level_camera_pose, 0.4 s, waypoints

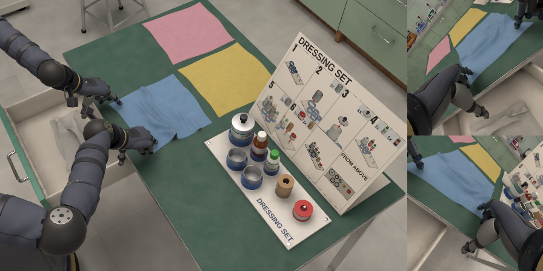R -195 1061 693, -3 100 -2, 78 3 62, 73, tips 15 -12 123, 15 109 123, 6 44 74, -10 40 66, -21 39 60. L -324 1061 855, -3 100 -1, -88 -3 -47, 72, tips 15 12 123, 15 -106 123, 6 -43 74, -10 -40 66, -21 -39 59. Base. Camera 1895, 0 82 58, 100 0 0
R451765423497600498578503562073t500500500i500500500m500500500r500500500l500500500 L419765464497600499412497453072t500500500i500500500m500500500r500500500l500500500 B500500500

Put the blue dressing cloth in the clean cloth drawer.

R448765421497600498578503562072i500496501 L417765463497600499412497453072i501502501m500500501l500500499
